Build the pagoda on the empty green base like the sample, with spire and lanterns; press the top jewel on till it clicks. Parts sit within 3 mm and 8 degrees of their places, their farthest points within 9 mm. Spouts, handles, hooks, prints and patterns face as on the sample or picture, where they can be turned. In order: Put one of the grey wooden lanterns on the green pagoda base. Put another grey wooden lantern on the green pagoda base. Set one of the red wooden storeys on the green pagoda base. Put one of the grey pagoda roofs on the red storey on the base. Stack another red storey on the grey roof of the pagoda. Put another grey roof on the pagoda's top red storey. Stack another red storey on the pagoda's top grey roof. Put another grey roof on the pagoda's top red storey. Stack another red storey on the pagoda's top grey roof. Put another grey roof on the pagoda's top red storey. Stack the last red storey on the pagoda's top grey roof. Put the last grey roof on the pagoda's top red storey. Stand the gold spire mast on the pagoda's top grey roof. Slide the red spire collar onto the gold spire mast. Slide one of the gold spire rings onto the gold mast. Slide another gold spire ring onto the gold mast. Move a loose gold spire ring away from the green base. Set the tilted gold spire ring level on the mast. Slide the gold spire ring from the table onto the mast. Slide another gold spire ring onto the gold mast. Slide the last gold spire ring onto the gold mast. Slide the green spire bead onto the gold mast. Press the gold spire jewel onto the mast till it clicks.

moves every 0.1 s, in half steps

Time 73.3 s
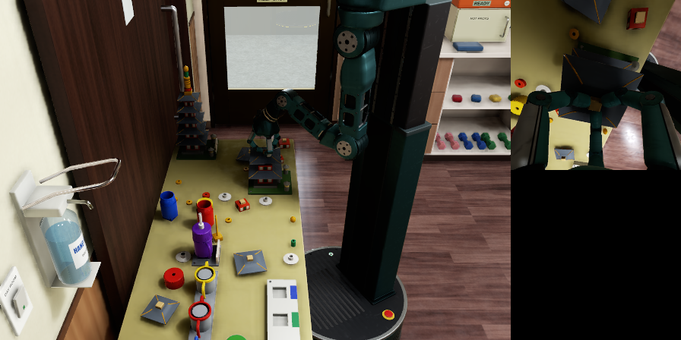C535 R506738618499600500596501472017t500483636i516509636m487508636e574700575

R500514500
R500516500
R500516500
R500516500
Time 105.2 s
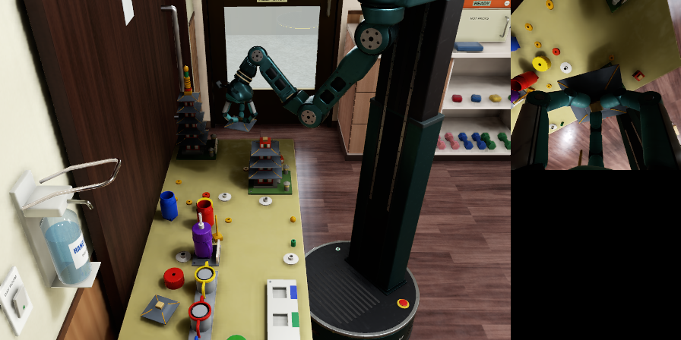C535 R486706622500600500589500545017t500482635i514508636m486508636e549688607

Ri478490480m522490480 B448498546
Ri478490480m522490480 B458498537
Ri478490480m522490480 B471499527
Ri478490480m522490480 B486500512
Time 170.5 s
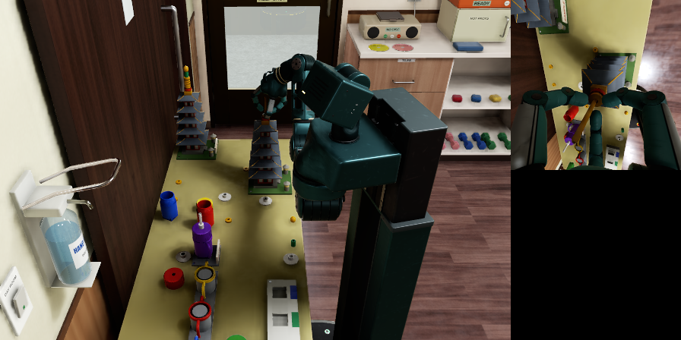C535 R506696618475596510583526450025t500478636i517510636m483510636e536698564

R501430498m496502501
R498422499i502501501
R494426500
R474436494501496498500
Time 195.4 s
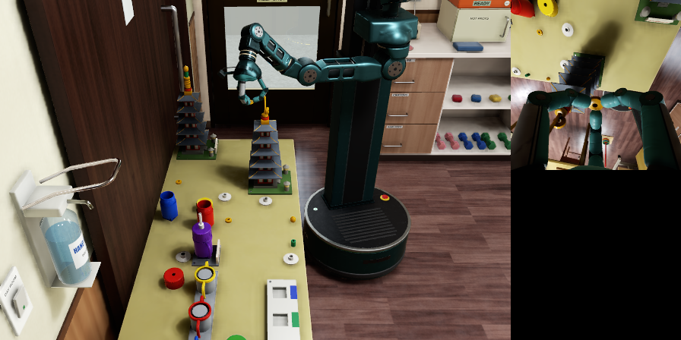C535 R493692635508599489542507591018t500483635i515509636m485508635e545678671

R529402471
R533416459
R536434452t500504498i493495495m506495496
R539464446500498500500i493495495m506495496
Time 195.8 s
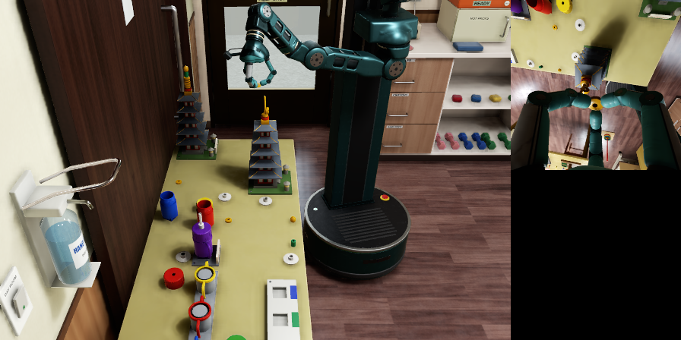C535 R500674627508599489542507591018t500483635i515509636m485508635e550662666

R536494448500496500500i493494495m506495496
R524516460i493494494m506495495
R513524477500498500500i493494494m506495495
R506518491i493494494m506495495
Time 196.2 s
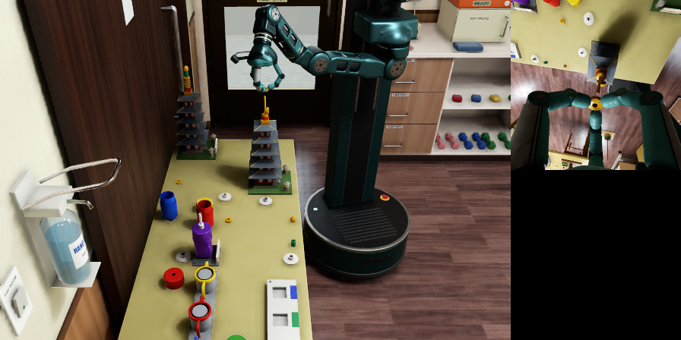C535 R506675619508599489540507591018t500483635i515509636m485508635e551666659

Ri493494494m506495495
Ri493494494m506495495
Ri493494494m506495495
Ri493494494m506495495
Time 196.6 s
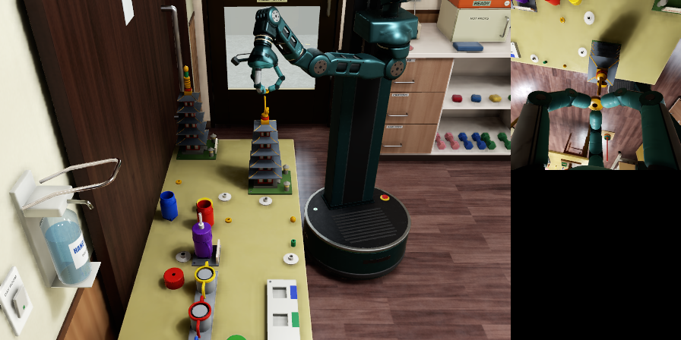C535 R506676618509599489540507592018t500483635i515509636m485508635e551667659

R500508504i493494494m506495495
R500516506i493494494m506495495
R500518504i493494494m506495496
R500518500i493494494m506495496
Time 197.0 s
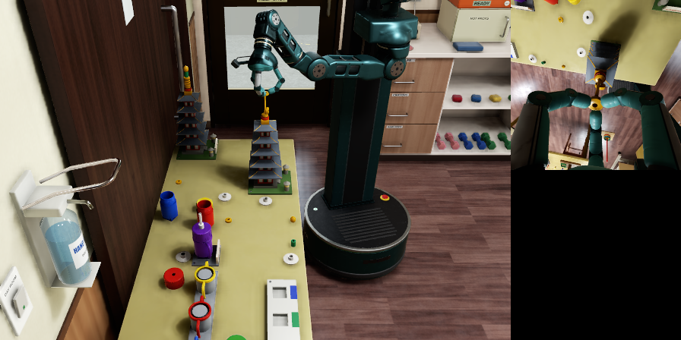C535 R506679619509599489540507592018t500483635i515509636m485508635e550670660

R500518500i493494494m506495496
R500520500i493494494m506495495
R500532500i494494495m506495496
R498546499i494494496m506495495
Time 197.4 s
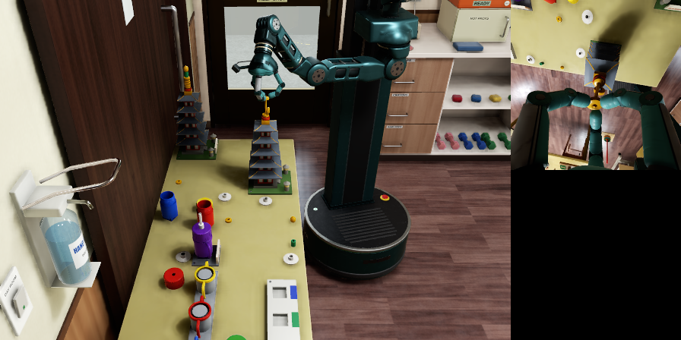C535 R506684619508599489540507592018t500482636i514508634m485509635e550675659

R498546499i495495496m506495495
R500540500i495495497m506494496
R502534501i495495497m506494496
R502530501i496495497m506494496
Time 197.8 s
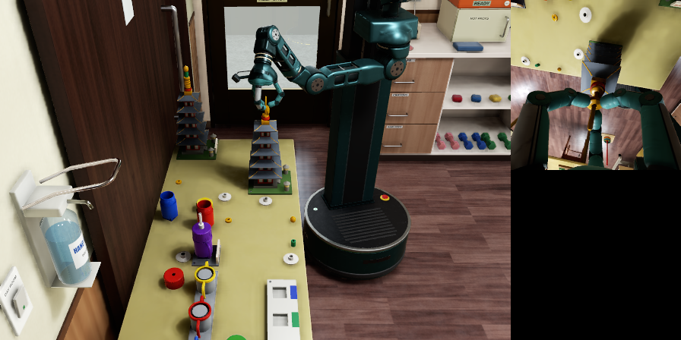C535 R506692619508599489540507592018t500482636i514508634m485509635e549684659

R500524500i496495497m506494496
R498520499t500506497i496495497m506494496
R498514499t500506496i496495497m503495499
Ri496494497m502496501
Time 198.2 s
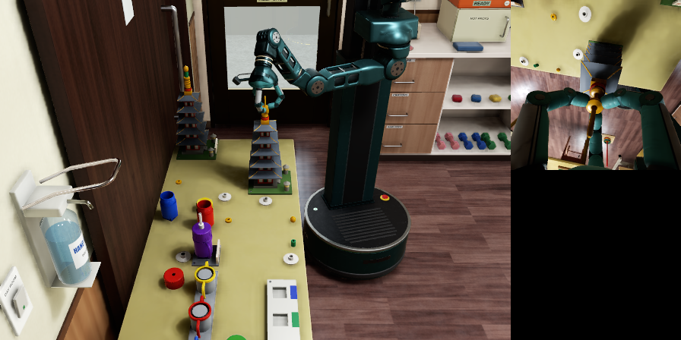C535 R506694619508599489540507592016t500481637i514508634m488507631e550687659

Rt500507495i495494496m500497502
Ri496494496m500497503
Ri496494496m499497503
Ri496494496m499497503
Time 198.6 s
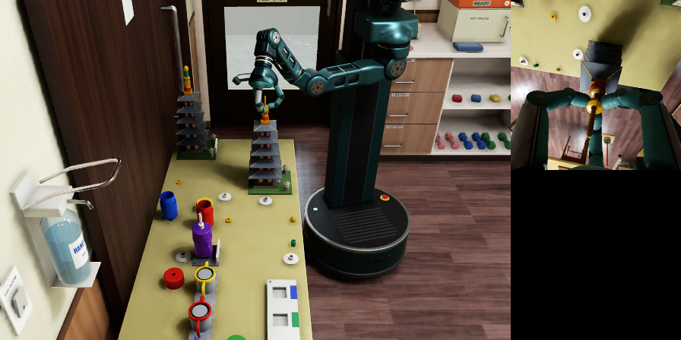C535 R506694619508599489540507592016t500481637i514508634m488507631e550687659

Ri496493496m499497504
Rt500508495i496493497m499497504
R498512499i496493497m499497504
Ri496493497m499497504
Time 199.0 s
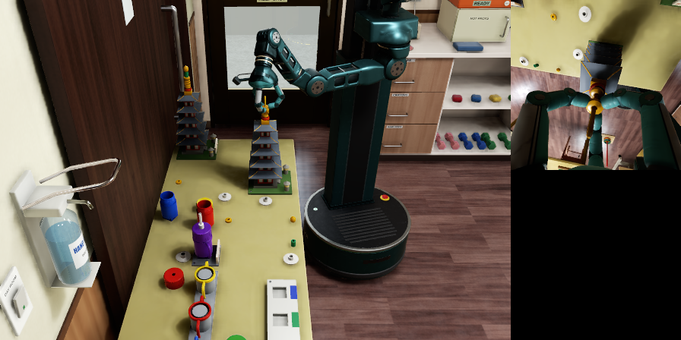C535 R507694619508599489540507592016t500481636i514508634m487507631e550687659

R496516499i496493496m499497504
R496518499t500508494i496493496m499497504
Ri496493496m499497504
Ri496493496m499498505
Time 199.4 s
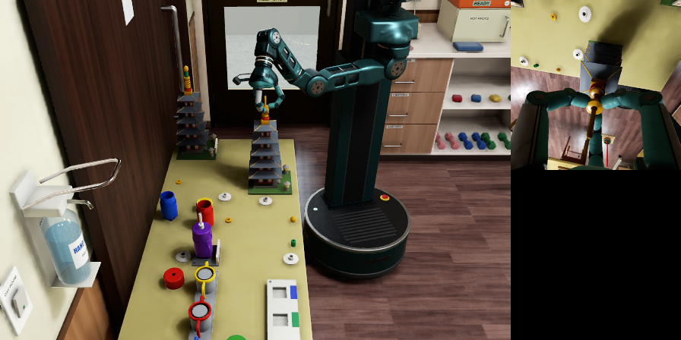C535 R507694619508599489540507592016t500482636i514508634m487507631e550687659

Ri496493496m499498505
Ri496493496m499498505
Ri496493496m499498505
Ri496493496m499498505
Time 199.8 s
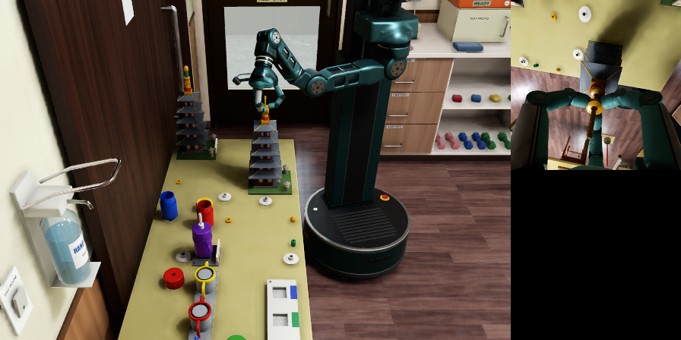C535 R507694619508599489540507592016t500482636i514508634m487507631e550687659

Ri496493496m499498505
Ri496493496m499498505
Rt500508494i496493496m499498505
R496520499i496493496m499498505
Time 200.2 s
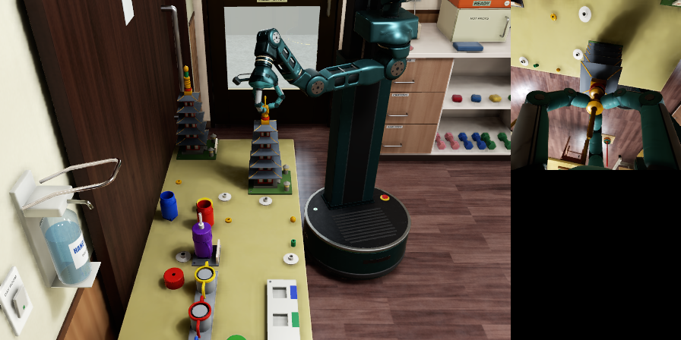C535 R506694619508599489539507592016t500482636i514508634m487507631e550687659

R496522499i496493496m499498505
R496522499i496493495m499498505
R497524497t500506497i494496496m504498501
hold
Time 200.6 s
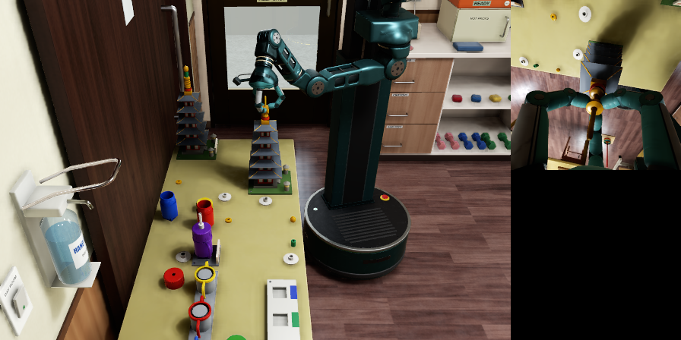C535 R507695619508599489539507592016t500481636i514508634m488507629e550688659

hold
hold
R496516499
R496512499
R496508499
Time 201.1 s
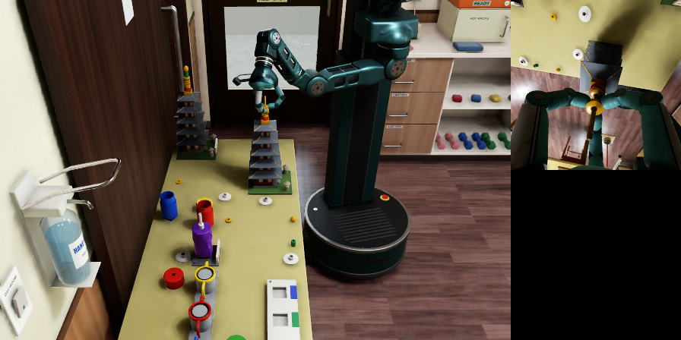C535 R507695619508599489540507592016t500481636i514508634m488507629e550687659

R496504499
R496500499
R498496499
R498494499
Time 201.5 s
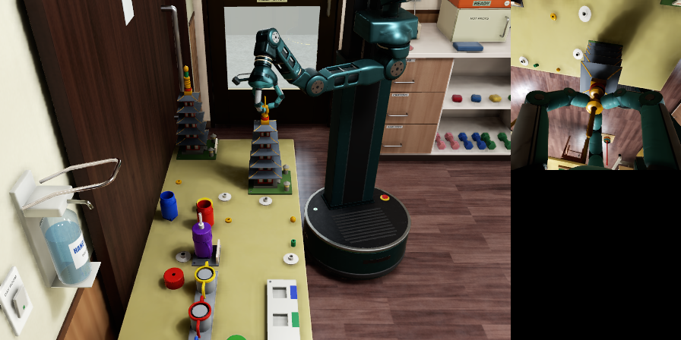C535 R506694619509599489540506592017t500481636i514508634m487507632e550686659

R500492500i494497497m505497499
R500488500
R500486500m506496496
R500488500
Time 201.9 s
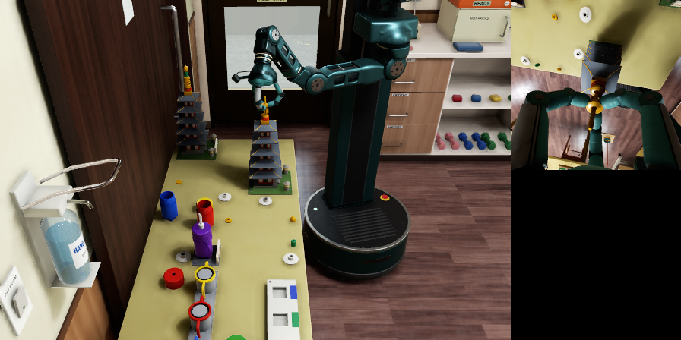C535 R506692619509599489540507592017t500481636i514508635m487507633e549684659

R500488500
R500484500
R500484500
R499490502
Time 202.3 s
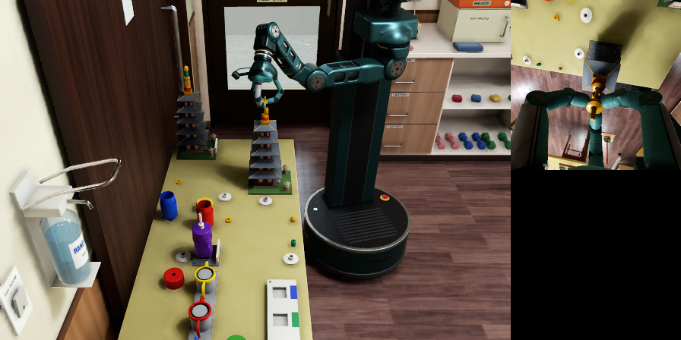C535 R506688619509599489540507592017t500481636i514508635m488507632e549681659

hold
Rt500506497m506496496
hold
hold
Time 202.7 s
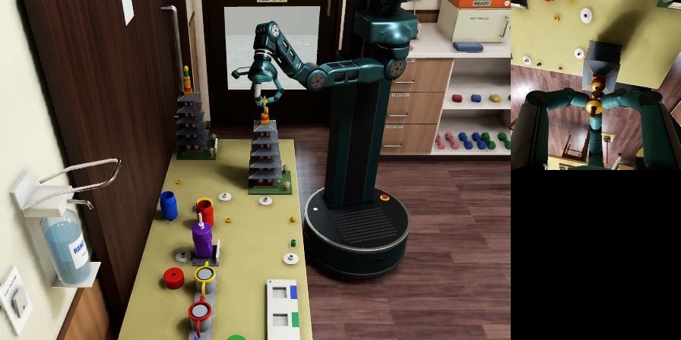C535 R506688619509599489540507592016t500481637i514508635m488507632e549681659

R500496500
R500490500
R500482500i495497497m507496495
R500476500
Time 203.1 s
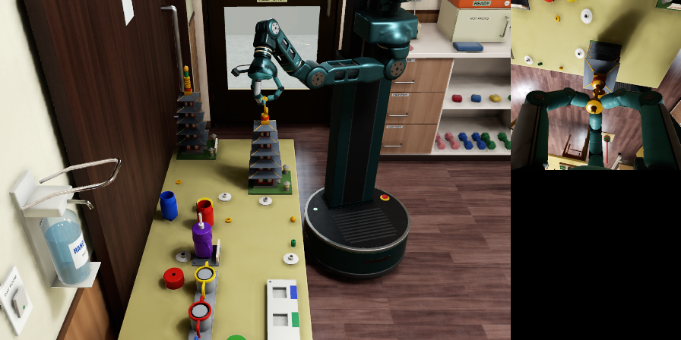C535 R506686619509599489540507592016t500481637i514508635m488507632e550678659

R500470500
R499466502
R499466504
R494468509499502502500
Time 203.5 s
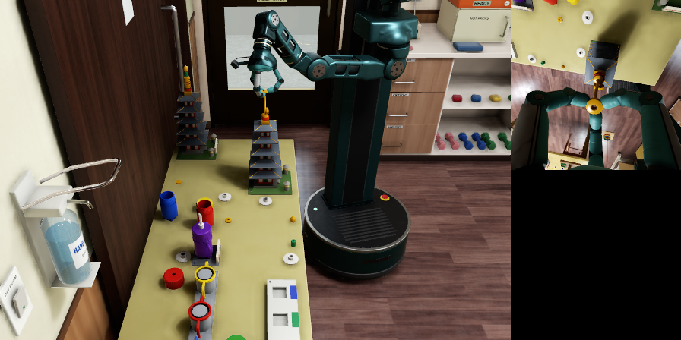C535 R506679619509599489540506592016t500481637i514508635m489507631e550671660

R485474526501506503500
R476482544501508503500
R473504556499508502500
R471530562499506502500
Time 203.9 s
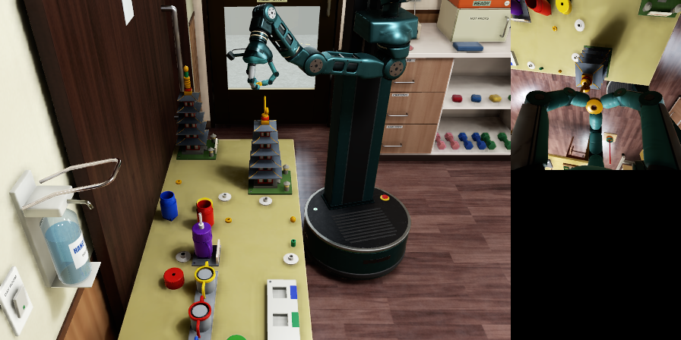C535 R501677629506599489545507589016t500481637i514508635m489507631e549668665

R475562557501506503500
R481582548
R487596542502502501500
R492598538
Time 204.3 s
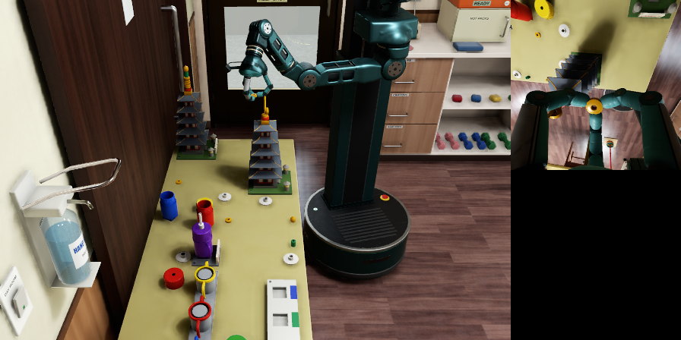C535 R497695640504599489547507588016t500481637i514508635m489507631e545685672

R497600535501500503500
R500600532
R503600531
R503600529502498501500
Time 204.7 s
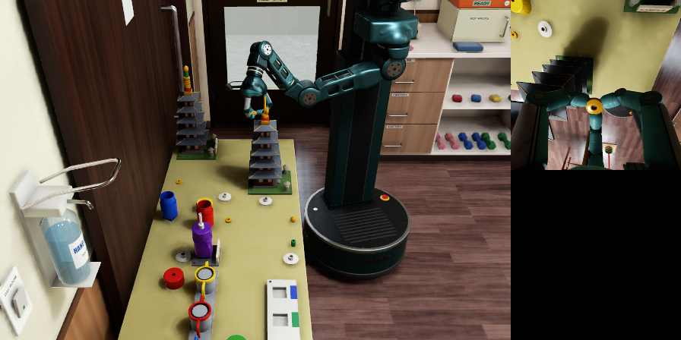C535 R497717647503599490546508588016t500481637i514508635m489507631e547706677

R507600531
R510600534501498503500i495496498m506496497
R514598536501496503500
R516596535
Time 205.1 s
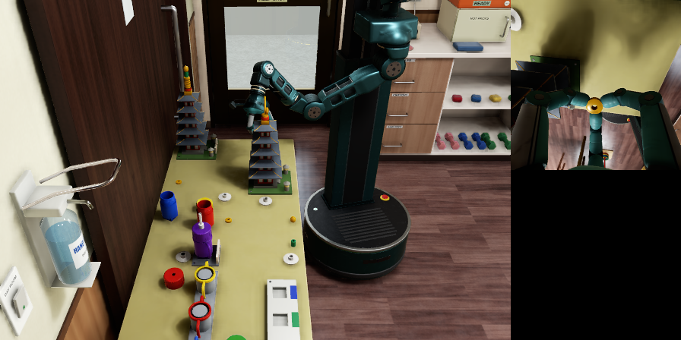C535 R499738654502600491544508589016t500481637i514508636m489507631e554724682

R515598532500496500500t500504498i498498499m502498500
R514600525500494500500i498498498m502498499
R510594517501494503500i498497498
R505584509501496503500i498497497
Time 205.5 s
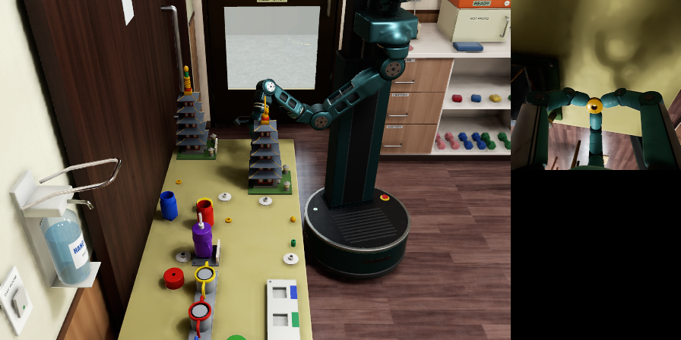C535 R501759659501600491541508591017t500480637i514508636m488507632e563737686

R503562503500496500500i498497498
R501540503i498497498
R499518502i498497499
Ri498497499
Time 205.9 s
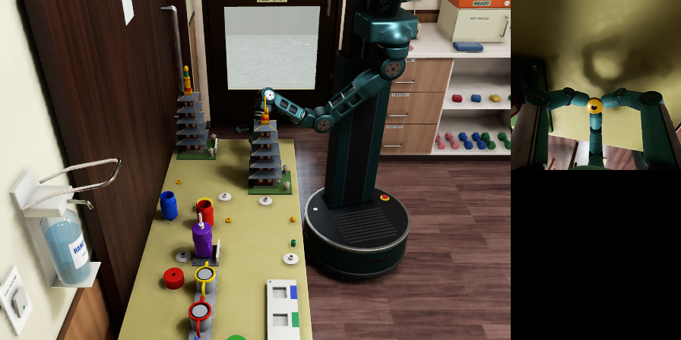C535 R501767659502600491539508592017t500480637i515508636m488507632e566741687

Ri498497499
Ri498497498
Ri498497498
R500504500500500504500i498497498
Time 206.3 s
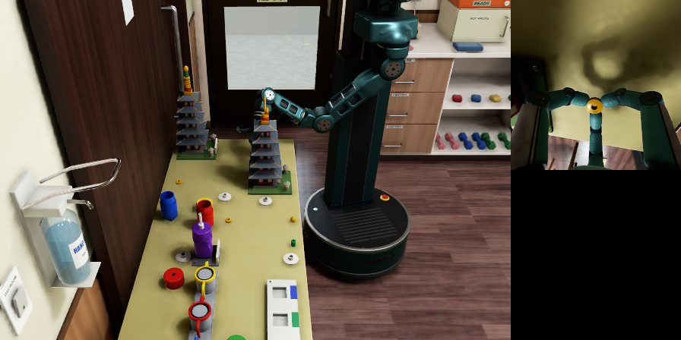C535 R501767659501600491540508592017t500480637i515508636m488507632e566741687

R503510499502500507500i498497498
R503516499503500510500i498497498
R500522500502500512500i498497498
R500524500i498497498
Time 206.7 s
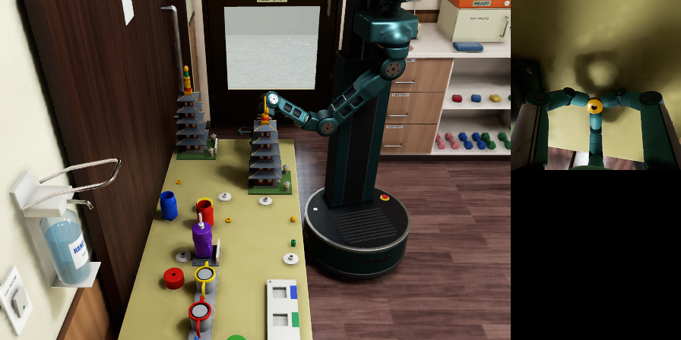C535 R501770659495600492539509592017t500480637i515508636m488507632e570745687

R500522500501500503500i498497498
R500518500i498497498
R500512500i498497498
R502510501500500500500t500505498i497496499m504497498
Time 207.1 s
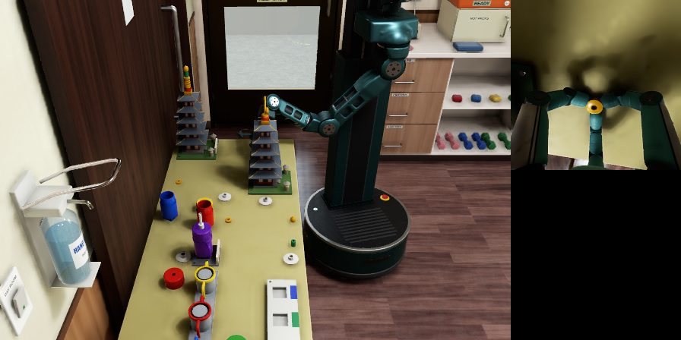C535 R501773659493599492539510592017t500481637i514508635m488507632e571746687

Ri497496498m505496496
R502510501t500506498i496495498m506496496
Ri496495498
Rt500504498i497497498m504497497
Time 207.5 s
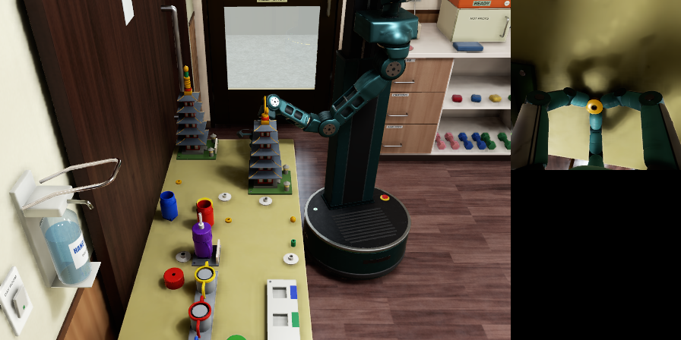C535 R501773659492599492539510592016t500481637i514508635m488507631e571746687

Rt500501499i499499499m501499499
R502508501t500499500i501500500m499500500
Rt500498500i501501500m499501500
R502506501t500498500i502501500m499501500
